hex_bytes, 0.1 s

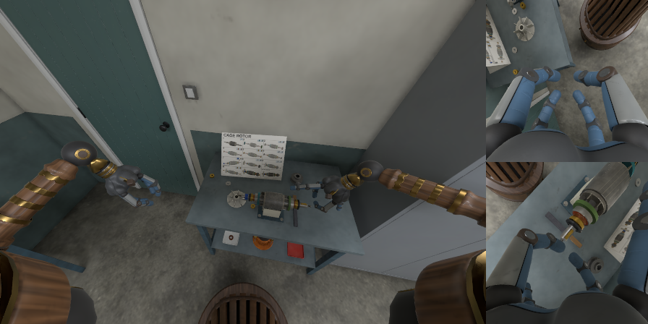R 354 717 423, -44 90 9, 16 -3 99, 17, tips 0 -18 163, 146 0 158, 1 18 163, -146 0 157. L -400 610 377, 42 91 0, 25 -12 -96, 43, tips 0 31 179, 31 0 179, 0 -31 179, -32 0 179. Base. Head 0 46. Camera 896, 0 72 69, 100 0 0

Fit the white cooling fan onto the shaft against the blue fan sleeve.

8177F77C1800800800E9B8008008008008008008008008008008008008387FB8338137E6825C348008257FF8248007FF8007DC7FF7E4800803800800800800800
